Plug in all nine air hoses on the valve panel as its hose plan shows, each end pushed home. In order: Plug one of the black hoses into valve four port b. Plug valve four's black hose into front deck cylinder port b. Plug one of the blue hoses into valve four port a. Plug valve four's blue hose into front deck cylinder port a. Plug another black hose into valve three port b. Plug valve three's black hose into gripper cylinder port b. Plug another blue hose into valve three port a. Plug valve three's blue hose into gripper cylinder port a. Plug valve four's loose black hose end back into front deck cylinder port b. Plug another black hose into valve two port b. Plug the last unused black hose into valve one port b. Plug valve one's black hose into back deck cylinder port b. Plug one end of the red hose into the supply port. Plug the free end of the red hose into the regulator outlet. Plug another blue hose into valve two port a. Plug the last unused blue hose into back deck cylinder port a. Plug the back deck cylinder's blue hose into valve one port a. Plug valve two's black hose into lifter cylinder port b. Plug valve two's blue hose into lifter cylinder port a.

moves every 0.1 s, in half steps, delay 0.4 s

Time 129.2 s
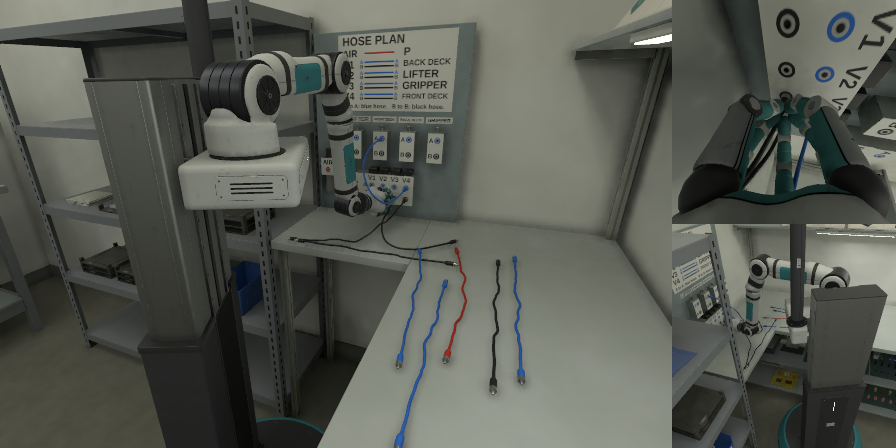C522 R546608578563520575567437460010t500487646i513496646m508511647r493510647l488496647e495497506

R497494498r490516506l484497499
R496494499r492514507l492495501
R493494502r495509506l503493503
R493494502l507493503
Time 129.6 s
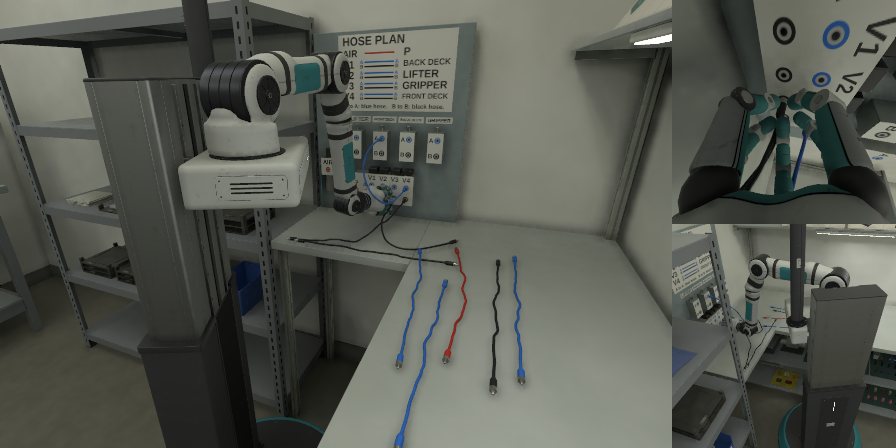C522 R546607580563519576567437460020t500477646i521493646m513518646r493507639l477501644e494497507

R493494500l507494502
hold
hold
R498498499
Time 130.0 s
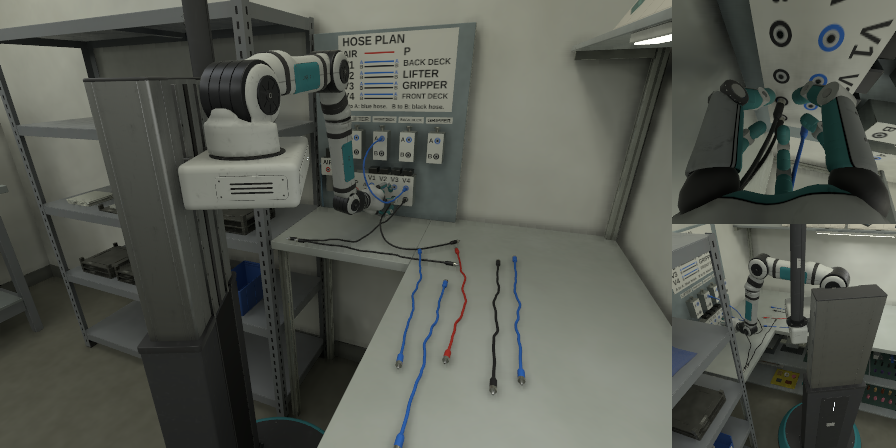C522 R545606580563519575567438460044t500470646i528490646m518525646r482523646l465495645e493496507

Rl501500500
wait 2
R479496492497498500500
R458494483493496502500
R440494470490494507500
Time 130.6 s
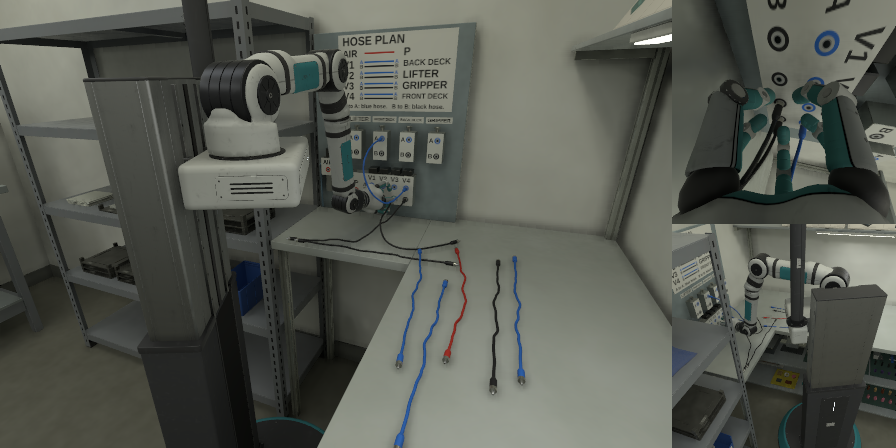C522 R544606581563520575567437460045t500470646i528490646m518525646r482524647l471491646e493496507

R432494457485494514500
R430494440483498520500
R433492425482502524500
R436494418483504527500
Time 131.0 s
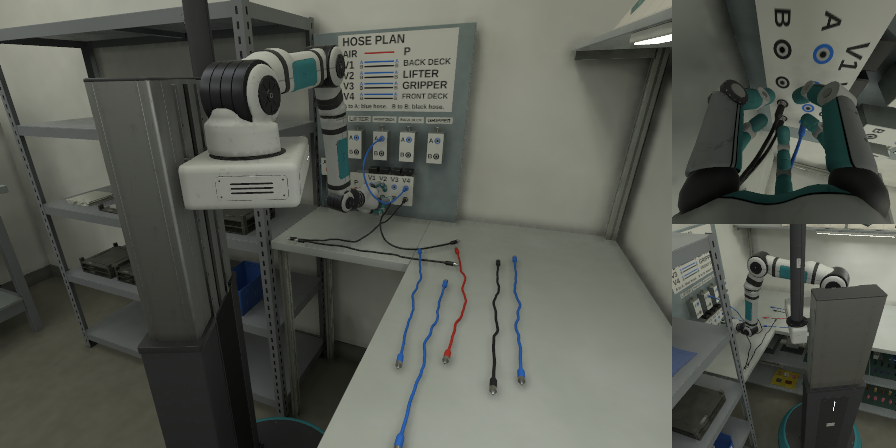C522 R536606577560525576570438465045t500470646i528490646m518525646r482524647l471491646e490491508

R442496414483508527500
R446496412483510527500
R450496413483512527500
R463496415485518526500
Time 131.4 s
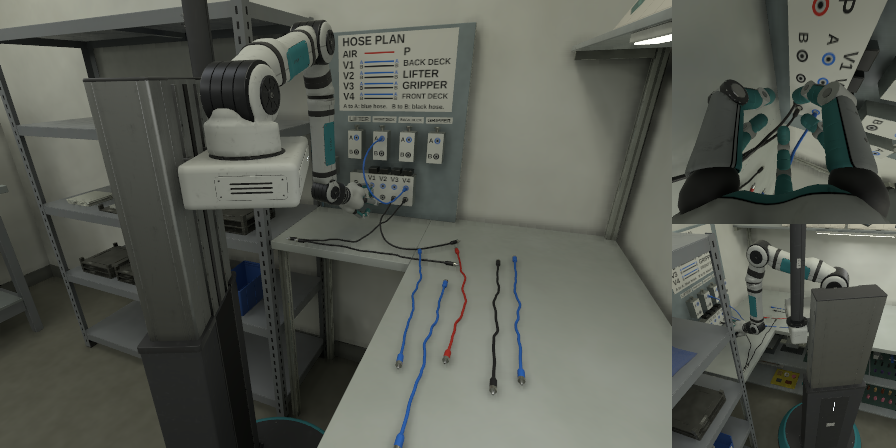C522 R521605561554545571580446473045t500470646i529490646m518525646r482524647l471491646e484476506

R478494422487522525500
R499494432490526523500
R515494444496528522500
R529496457497530520500
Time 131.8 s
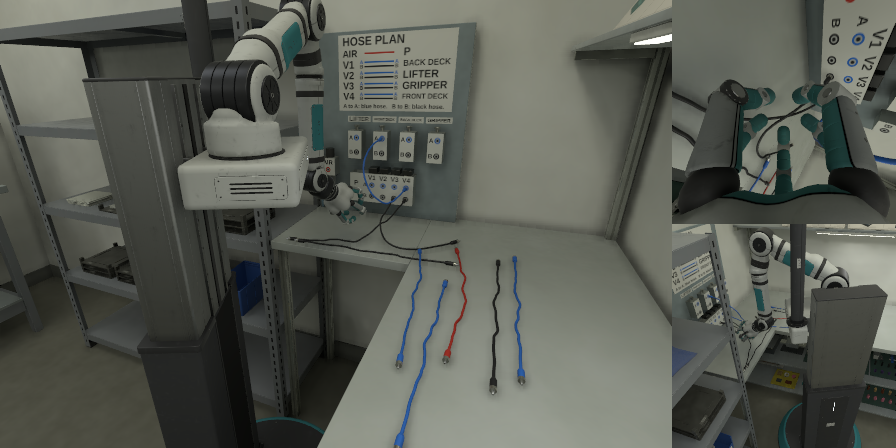C522 R511605542549564559587460471045t500470646i529490646m518525646r482524647l471491646e479464501

R541494465500532517500
R550494473504532515500
R556494479505532514500
R562494484506532512500
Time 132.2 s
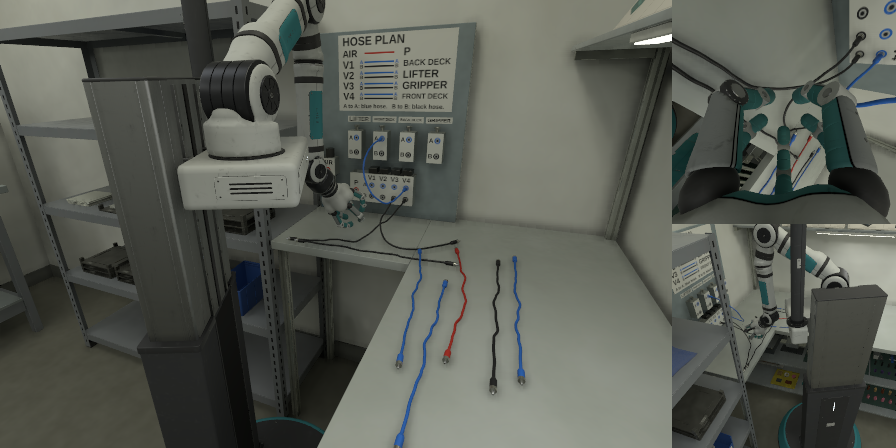C522 R514605529549575546585473455045t500470646i529490646m518525646r482524647l471491646e482456496

R568492489510532510500
R573492492511532508500
R576492492511532508500
R576492492511532508500
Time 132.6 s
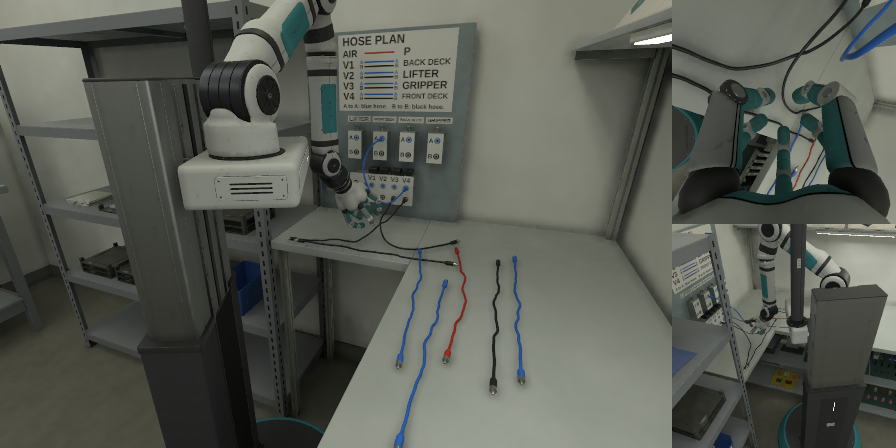C522 R526604525550579536573483434045t500470646i529490646m518525646r482524647l471491646e489453490

R578492493511532508500t500501500i499501500m499499500r502499500l501500500
R579492494513532510500t500500501i500501500r501499500
R580492492514532508500t500503499i495502498m497496498r504495498l505501498
R582492491514530508500t500501500i499500500m500499500r501499500l501500500
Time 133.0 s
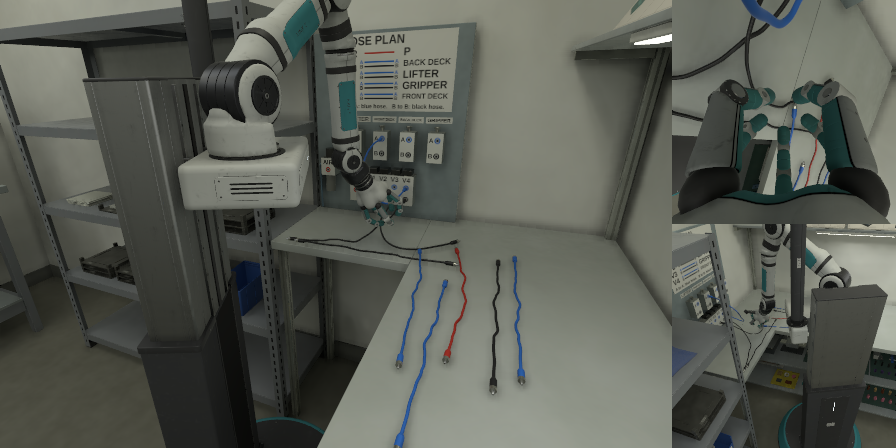C522 R543603523553580530556495417045t500470646i529490646m518525646r482524647l471491646e497453485

R579492491516530509500r501499500
R568492493514526508500t500503499i497501499m498497499r502497498l504501499
R553492492512520504500t500500501i501500501m500500501r500500501l500500501
R536494495509512502500t500501500i499500500m499499500r501499500l501500500
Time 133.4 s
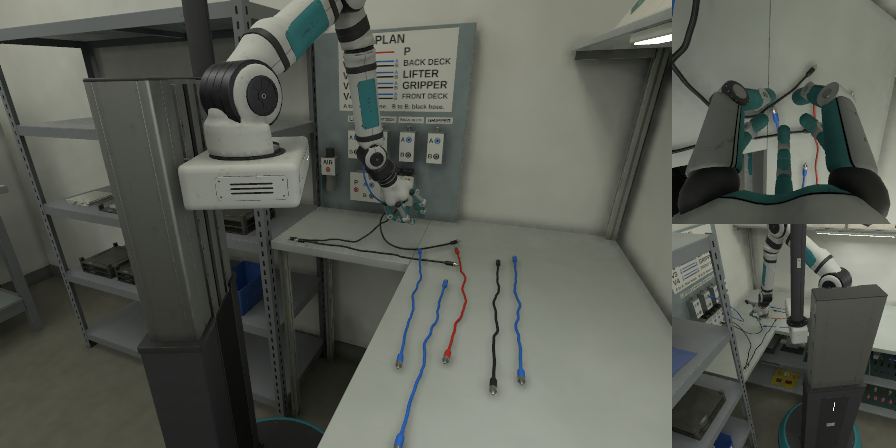C522 R562601522553581525534507406039t500471646i526492645m516523645r484521646l474491646e505455480

R522496497504508501500t500503499i496501499m497496499r503496499l504502499
R512496497t500501500i499500500m499500500r500499500l501500500
R504496498502502501500i501500501r499502501l499500501
R500498497m501502501
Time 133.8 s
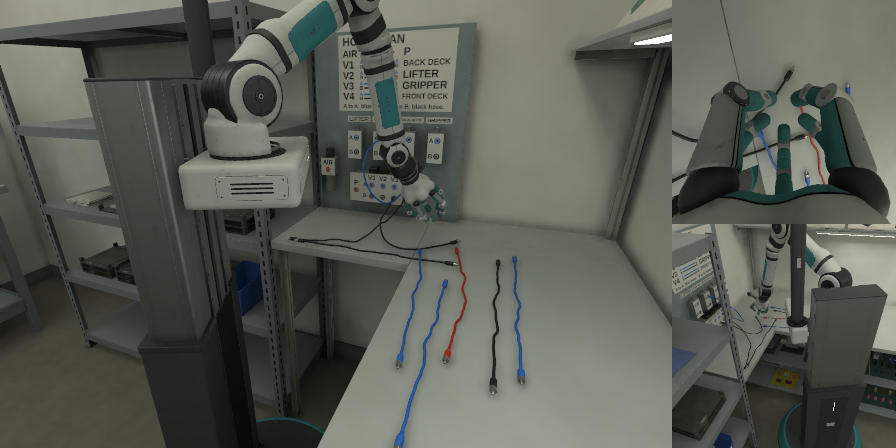C522 R575600522553581525518517403038t500472647i526492646m517522646r485521646l474491646e510457477

hold
Rr499501500l499500500
hold
R498500499t500502500i498500500m499499500r501498500l502501500
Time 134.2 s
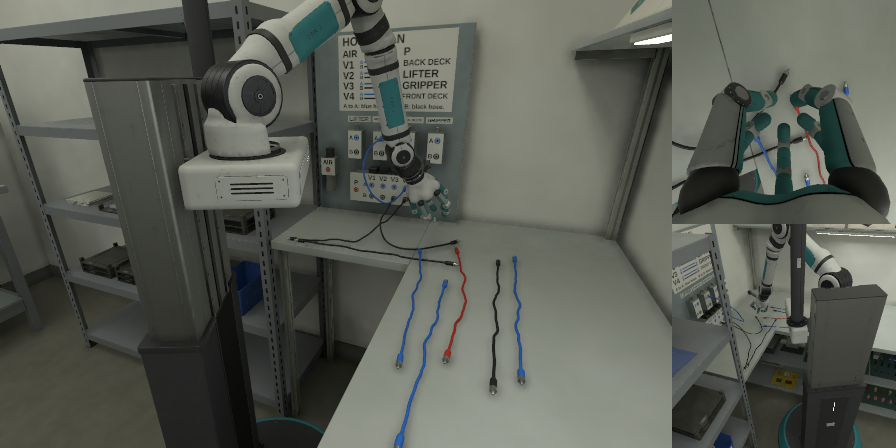C522 R577600521553581524516518403036t500473646i525492646m515521646r485520646l475492646e511457477

R508510503497500500500t500502499i497501499m498498499r502497499l504501499
R520524507t500505498i492503497m496494497r505493497l509503497
R532540511498502503500t500499500i499500500m501500500r500499500l501500500
R539552514496502505500t500502500i497501499m499498499r502497499l503501499
R546558519498502506500t500499502i503499502m502502502r498503502l497499502
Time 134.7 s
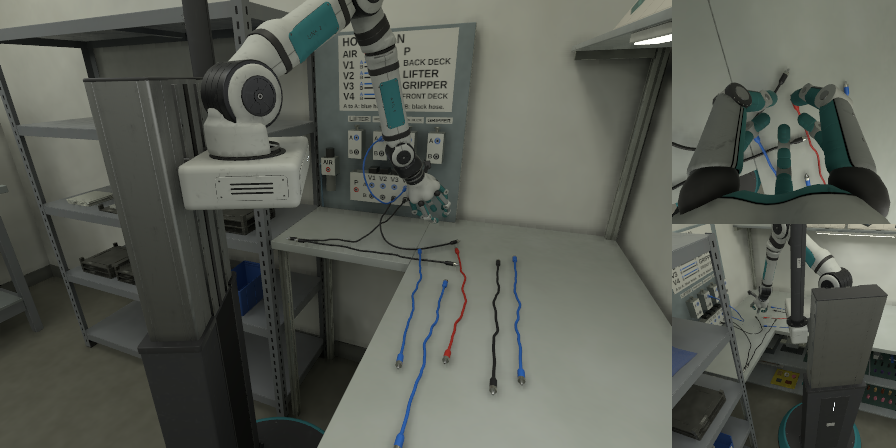C522 R577601522553581524516518403036t500474647i525492647m515521646r484521647l475492647e511457477

R546560519501502506500t500501500i499501500m499499500r501499500l501500500
R538554513500502503500t500499500i502499501m501501501r499502501l497499501
R524542508
R512530504502500501500
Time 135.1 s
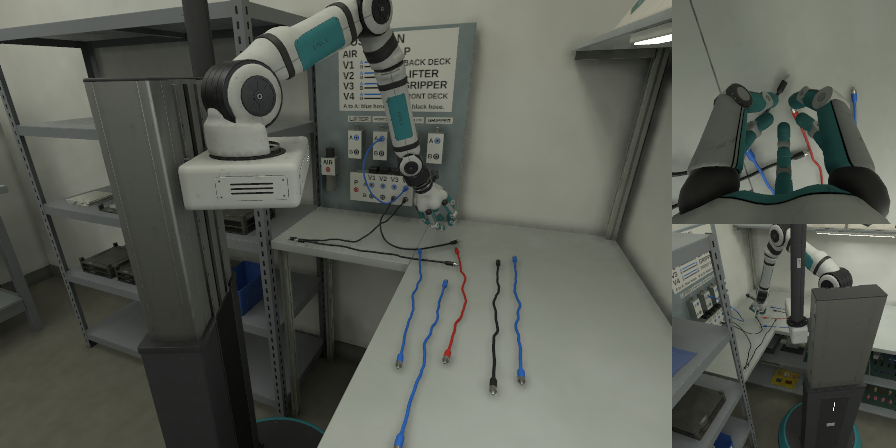C522 R586613526550584520513516402030t500476646i522493646m514519645r487518646l479493646e518471480

R504522501
R503514500
R501508498t500501500i499501500m499500500r501499500l502501500
R497504498m499499500r501499499l502501499
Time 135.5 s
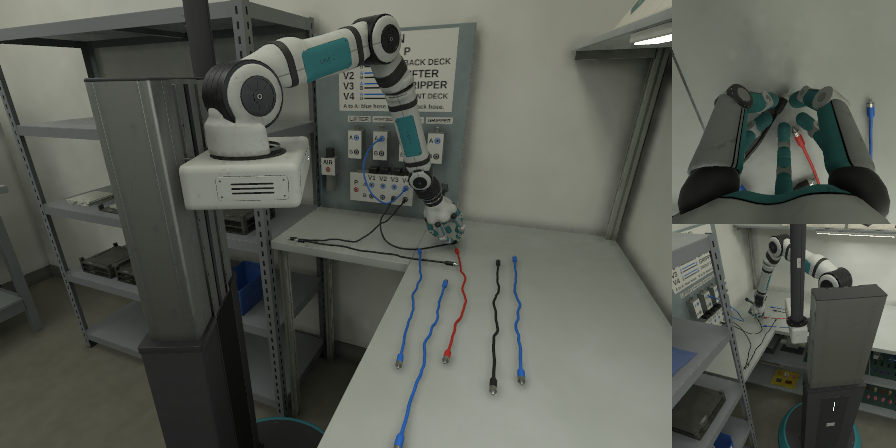C522 R593624528549585520512516402032t500475646i523492646m515520646r486519646l477492647e522482482

R494504495t500504498i494502497m496495497r504495497l507502497
R494504495t500505498i491503496m495493497r505493496l508503496
R494504495t500503499i494502498m497495498r503495498l505502498
Rt500503499i496501498m498497498r502496498l504501498
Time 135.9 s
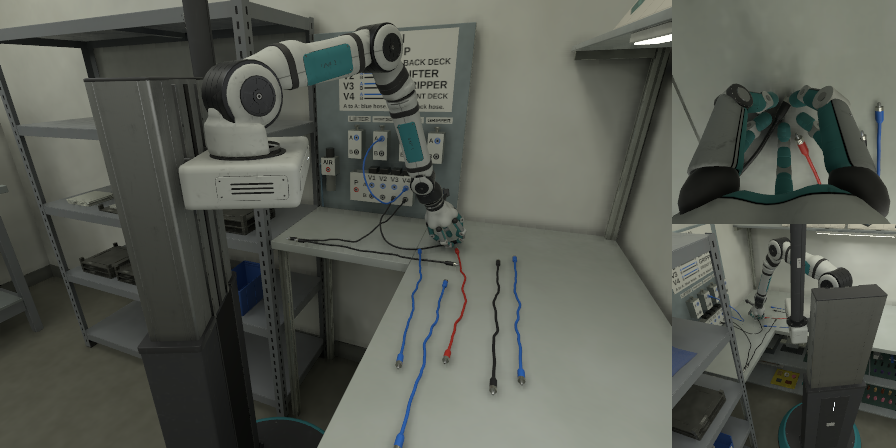C522 R593626529549585520512516402031t500476646i523493646m514520646r487519646l478493646e523485482

R492500497t500502499i497501499m498498499r502497499l503501499
Rt500498502i503499503m502503503r498503503l497499503
Rt500501503i502499504m501502504r498501504l498500504
Rt500500502i501500503m501501503r498501503l498500503
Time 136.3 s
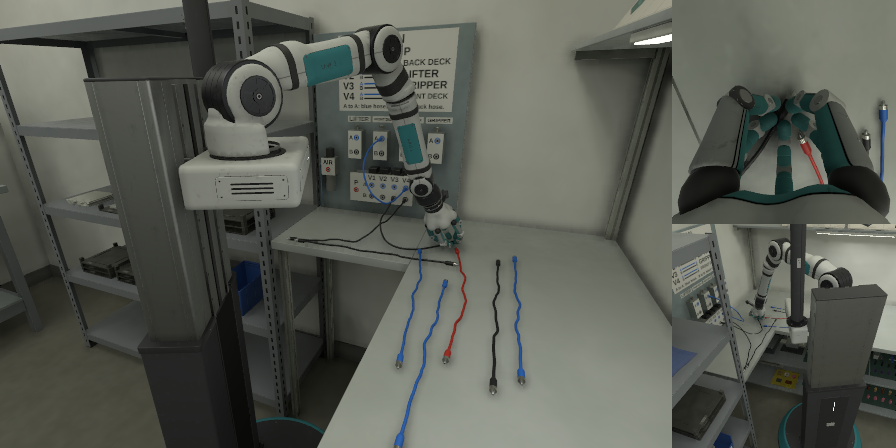C522 R593628528549585520512516402019t500480644i516495644m510514643r491513643l484495643e523486482

Rt500504501i497501501m498498501r500499502l501501502
Rt500505500i495502500m497496500r501497501l502501501
Rt500505500m497496500l503502501
Rt500502499i497501499m499497499r500498500l501501500
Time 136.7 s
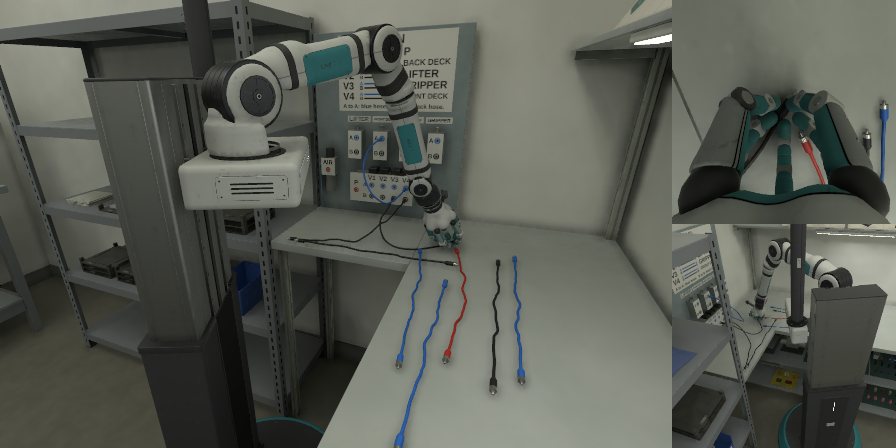C522 R592627528549585520512516402020t500481647i517494647m511516647r491513645l485494645e523486482

Rt500505497i491503495m496494496r503494496l506503496
Rt500506497i490503495m495493496r504493496l507503496
R500500497t500505498
R498498496
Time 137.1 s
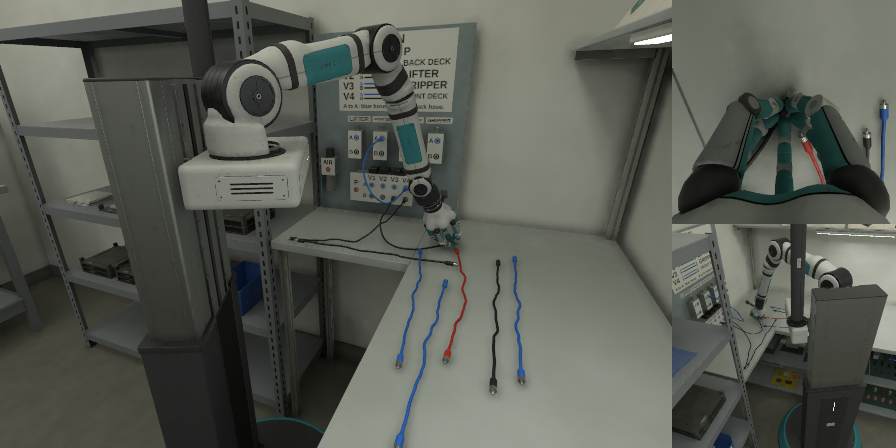C522 R592627528549585520512516402012t500485647i514496647m508512647r493512646l487495646e523486482

R497494498
R495488496
R494478495l506504497
R490468493t500498501i501500500m501501501r499499500l499501500
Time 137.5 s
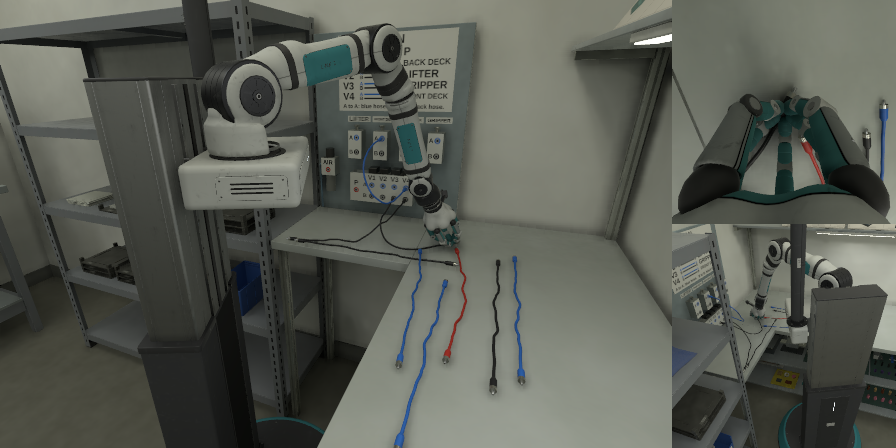C522 R592627528549585520512516402007t500488645i511496646m506508645r494511646l489495646e523485482

R488456493t500502499i496502498m498498499r501495498l503503498
R483446492t500503498i494502496m497496497r503493496l506503496
R485444494t500505498i492503496m496494496r504492496l508504496
R488454493t500503498i494502497m497496497r503493496l506503496
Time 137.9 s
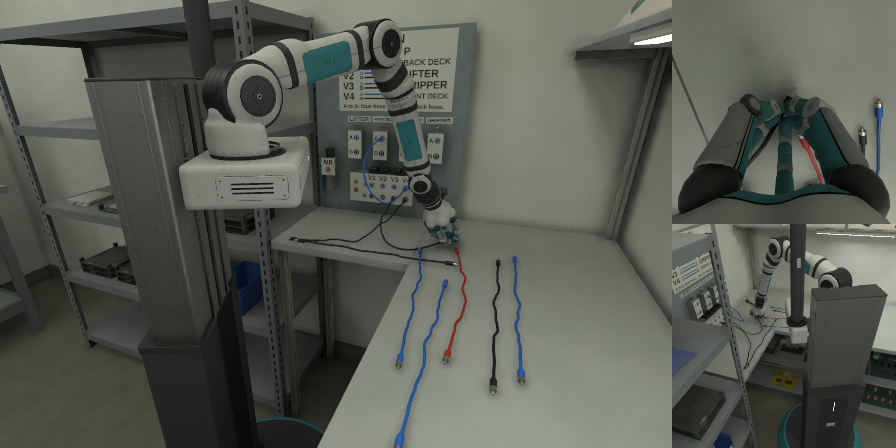C522 R591624528549585520512516402007t500488645i510496645m506509645r494511646l489495646e522483482

R490470493
R494484495
R495492496t500503499l506504497
hold
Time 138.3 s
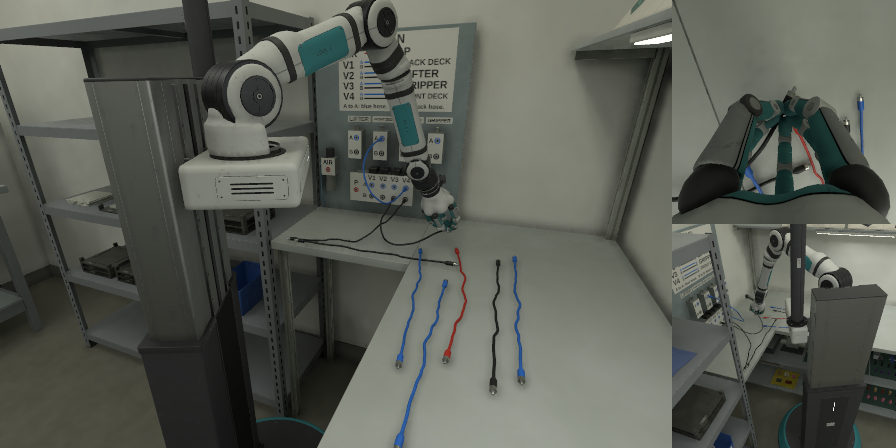C522 R589612527549585521512517402007t500488645i510496645m506508645r494511646l489495646e518471480

hold
hold
Rt500499501i503500501m501502502r498499501l499501501
Rl498502501
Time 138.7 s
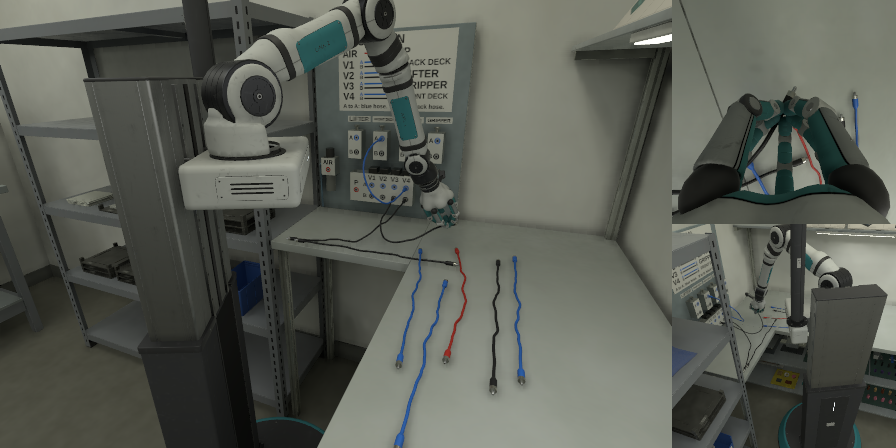C522 R588610527549585520512517402007t500488645i510496645m506508645r494511646l489495646e518469479

Ri502500501
Rr499497500
Rr499497499
Rr500496499l501502499
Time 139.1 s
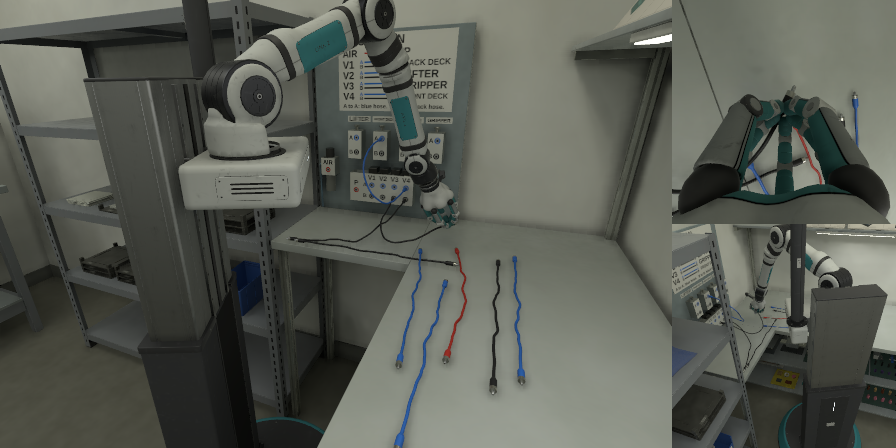C522 R588610527549585520512516402010t500487646i512496646m507510646r493512647l487495647e518469479

Rr500496498l502503499
hold
Rr500496498
Rl502503499
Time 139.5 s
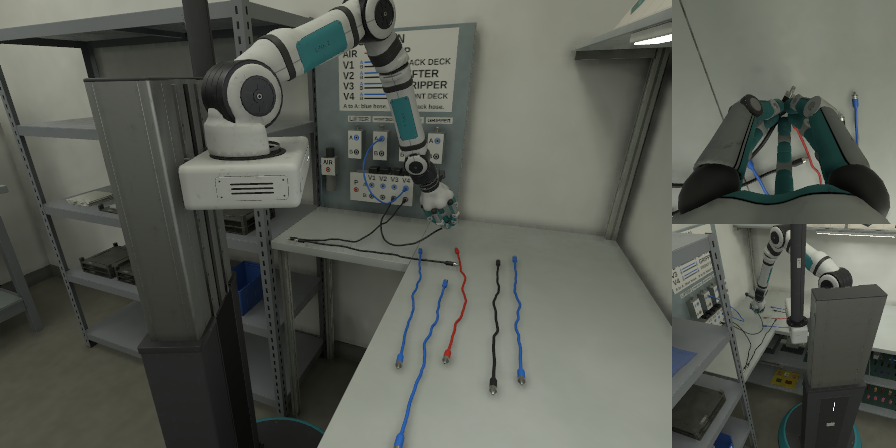C522 R588610527549585520512516402011t500487647i512496647m507511647r492512648l486495647e518469479

R497494498502498501500r500495498
R496480502504496505500l503504498
R495466506507494508500
R494460508509494512500r501495497
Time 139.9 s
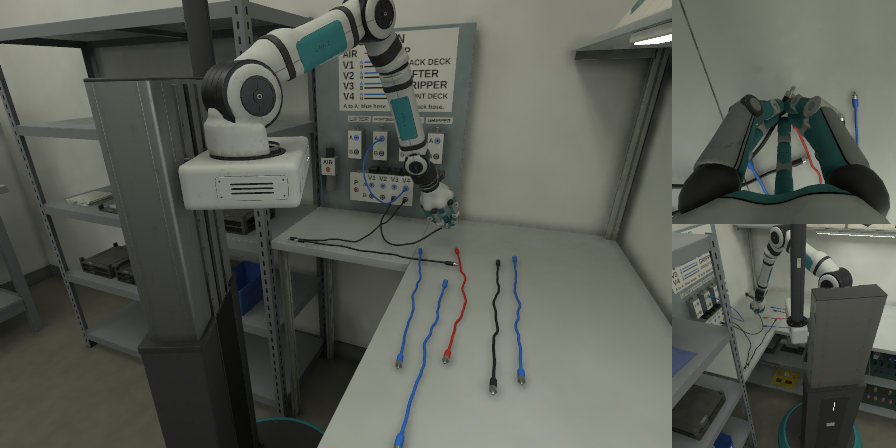C522 R588610527549585520512516402011t500487647i512496647m507511647r492512647l487495647e518469479

R494458508510492513500r501494497l503504498
R496456509510490513500
R492444514514488515500l503504498
R491428518517484520500
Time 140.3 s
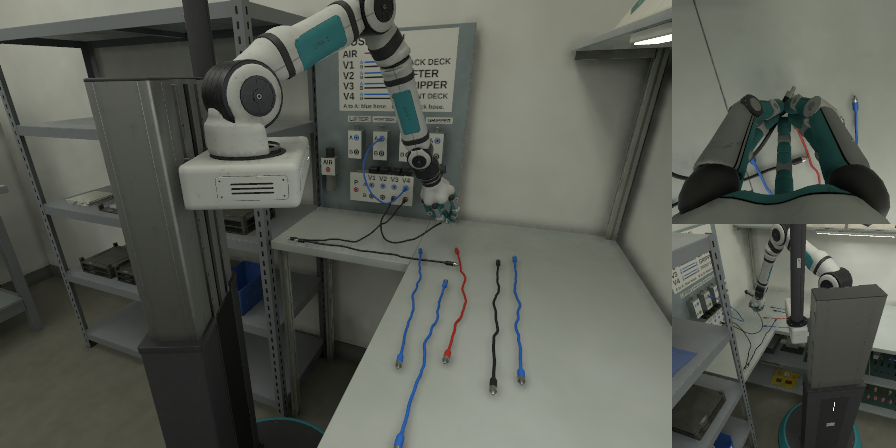C522 R587605528544586525515520403011t500487647i512496647m507511647r492512647l487495647e517466478

R493420520517480520500
R494420521518480519500r500493497
R493422522518478519500l504504498
R492424524520476517500
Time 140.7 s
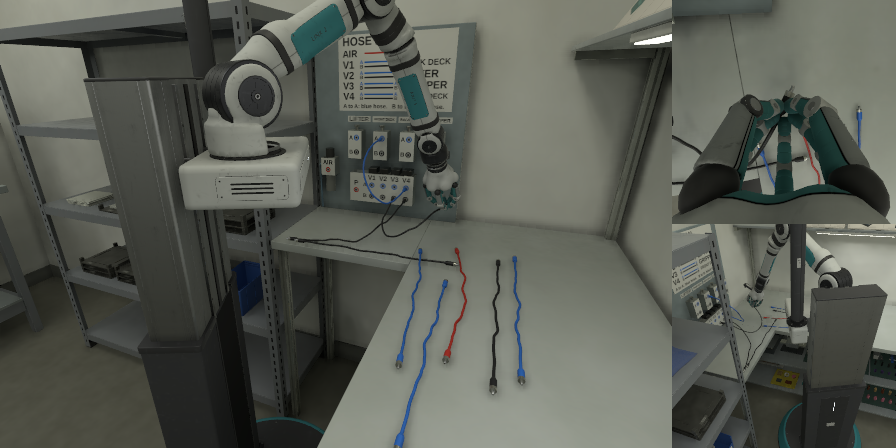C522 R586592533529588538521533408010t500487647i512496647m507511647r492512647l487495647e516457471

R494426528519474514500l504505497
R493432532518474513500r500492497
R494440535516472512500
R493452542516472509500
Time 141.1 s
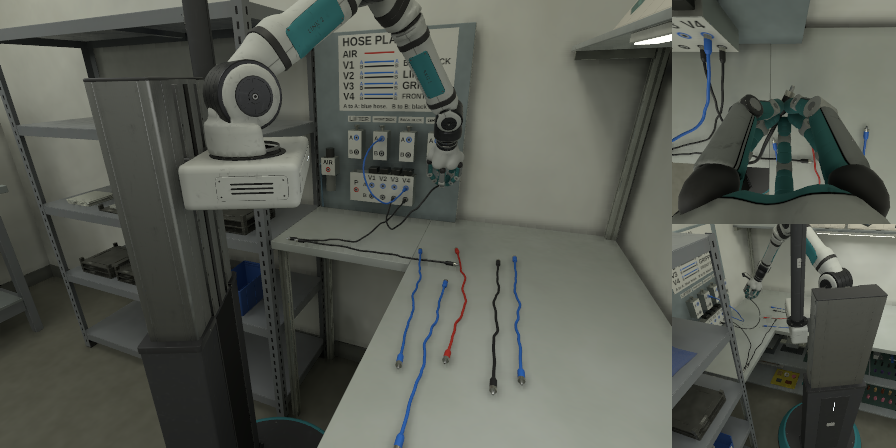C522 R584577538512585551528547416010t500487647i512496647m507511647r492512647l487495647e515453466

R495484551513476502500
R495512556510482497500r500492496
R497522550506488495500
R501516536505494496500
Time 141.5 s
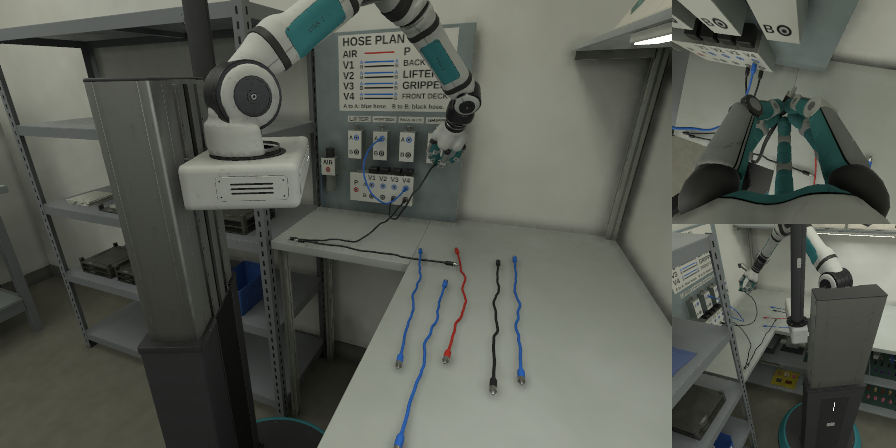C522 R582562548490577563541561432010t500487647i512496647m507511647r493511647l488495647e517454464

R500508520l504506497
R500502510
R501496506
R499498502
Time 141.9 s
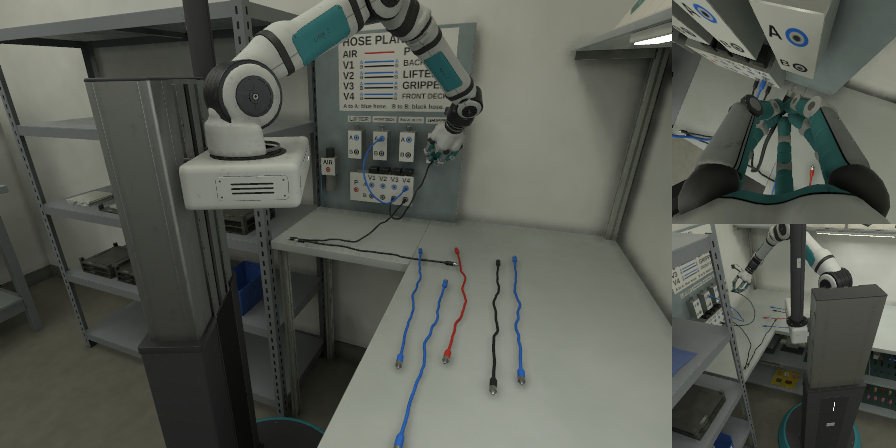C522 R582565559485574565549563440010t500487647i512496647m508511647r493511647l488495647e520462470

hold
Ri499500499
Rl503507497
Rr499491497
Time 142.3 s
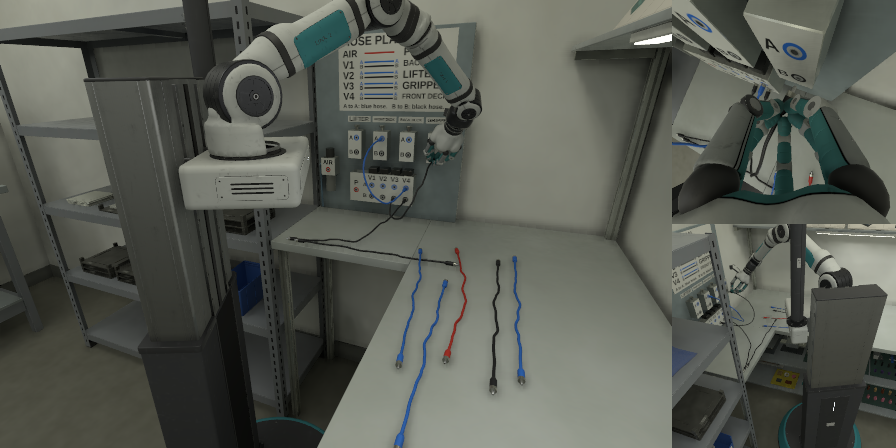C522 R582566561485574566549563440010t500487647i512496647m508511647r493511647l488495647e521464471

hold
hold
Rl504507497
Ri500500501r500491496
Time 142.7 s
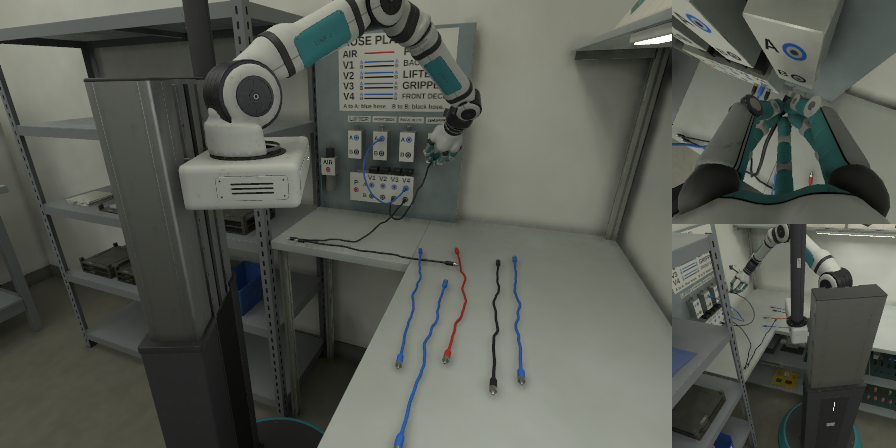C522 R582566561485574566549563440010t500487647i512496646m508511647r493511647l488495647e521464471

R498496499
R503494502500494500500l504508497
R505494506500490500500
R504496505
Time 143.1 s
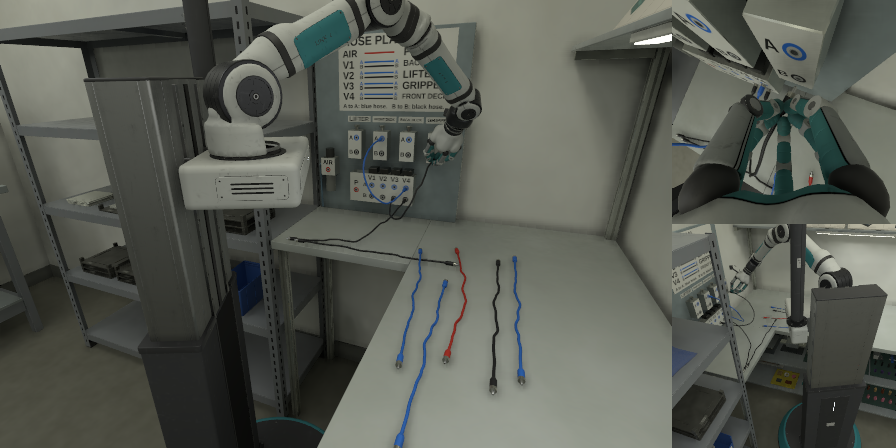C522 R582566561485574566549563440010t500487647i512496646m507511647r492511647l487495647e521464471

R502496504
R499496504501500498500i500500499
R498496503
R500496503l505508496
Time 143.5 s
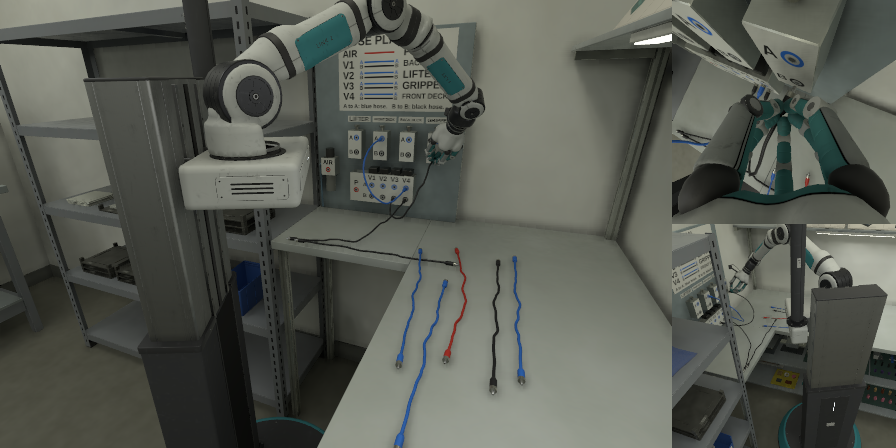C522 R584565562483574565551563442010t500487647i512496647m508511647r492511647l487495647e522466471

R501498506503500500500l505508496
R499496502512506494500r501490495
R497494498523512490500
R496494495528516486500
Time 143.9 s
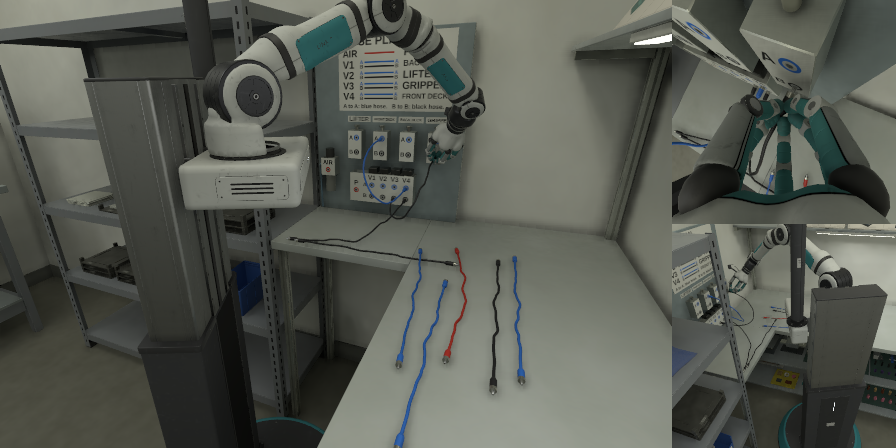C522 R584565564483574565552563442010t500487647i512496646m507511647r492511647l487496647e522467472

R496496495529516484500l507507496
R498498496529516484500r503489494
R498498496528516486500l507507495
R498498496528516486500l508506495
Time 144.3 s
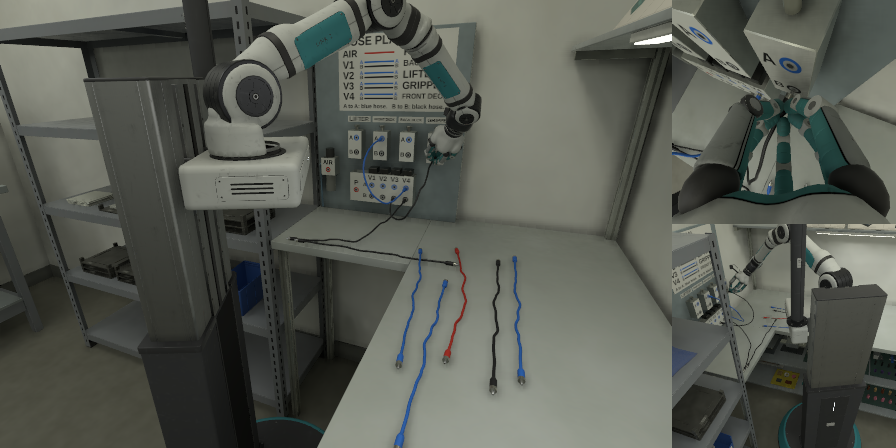C522 R584565564492565576552568448011t500487647i512496646m507511647r491512647l486497647e521463470

R498496499531516485500
R500498500531516485500r503489495l508506495
R502498501528516486500l509506495
R500496503518510489500
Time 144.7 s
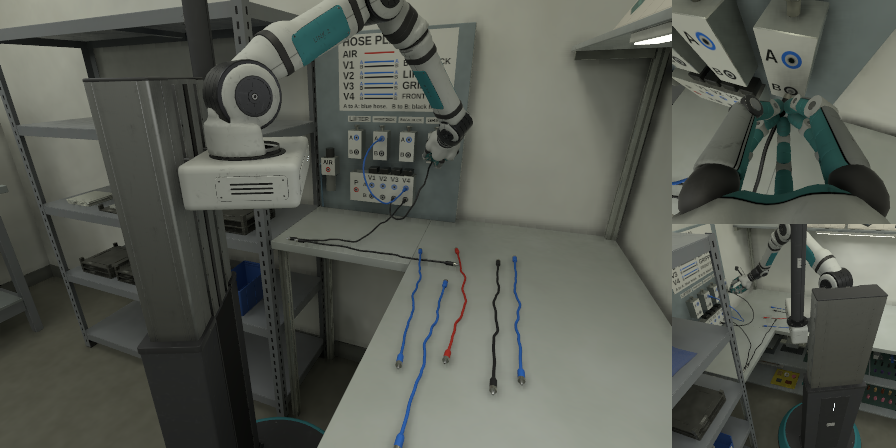C522 R584565563507548588553573456010t500487647i512496646m507511647r492511647l486497647e520461469

hold
Rl509506495
Rl509506494
hold
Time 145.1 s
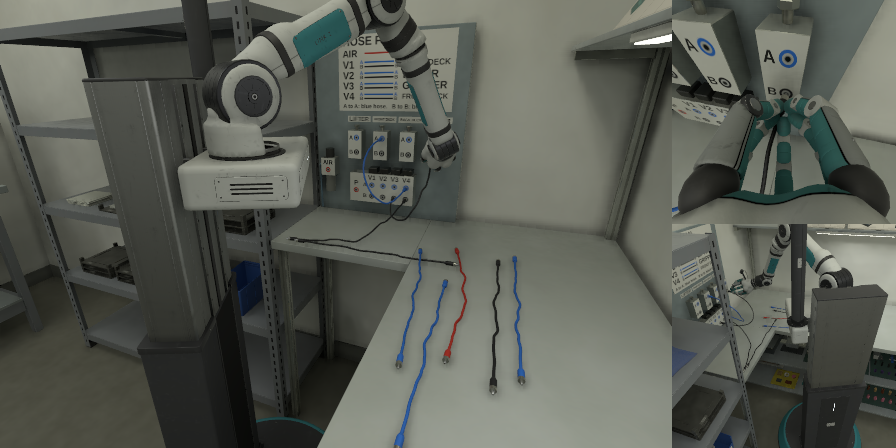C522 R584565562519531593555575464010t500487647i512496646m507511647r492510646l486496647e521463470

hold
R503492512
R505492516r501491496l509507494
R506490519
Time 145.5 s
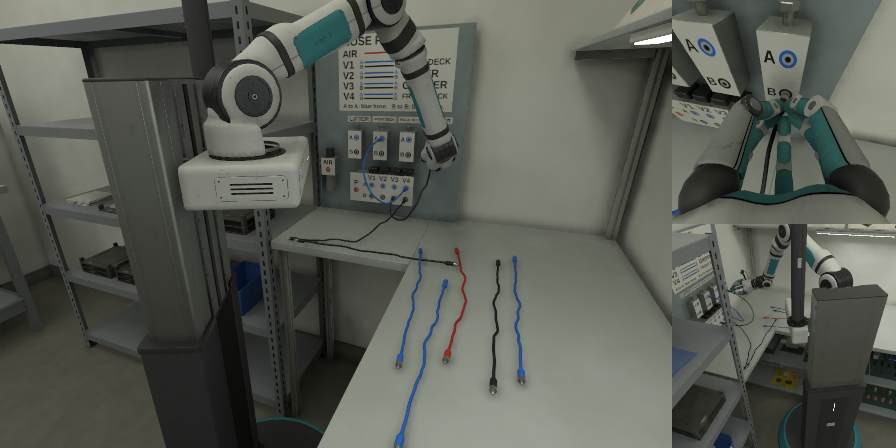C522 R584565562520530593556575464009t500487647i512496646m508510647r493510646l487496647e521464470

R508490523r500492497
R508492523
R508494523
R508494523r498494499l508508496
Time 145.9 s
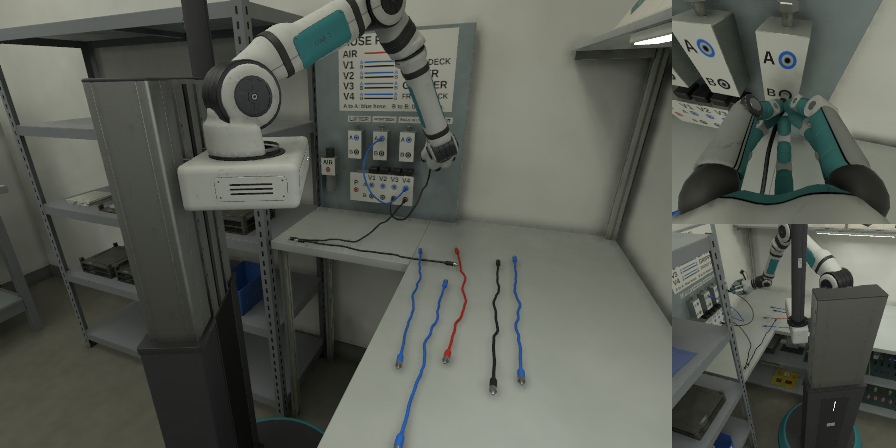C522 R584565562519530593556575464009t500487647i512496646m508510647r494509646l487495647e521464470

R508492523
Rr497494499l507508496
Rr497495499l507508496
Rr497495500
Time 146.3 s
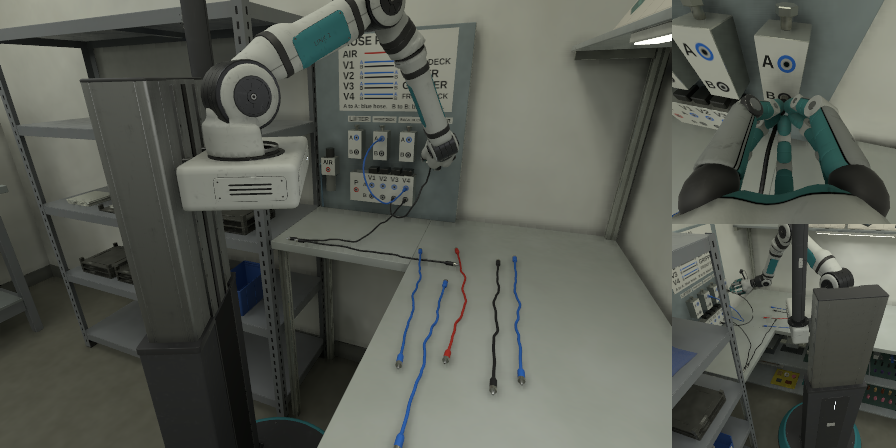C522 R584564563519530593556575464008t500487647i512496646m508511647r495508645l489495646e521465471

Rr496495500
hold
Rr496495500l507507496
R508500526r495495501
R507502528r495496501
Rl507507497
R509500529r494497502l506508497
Rr493497502
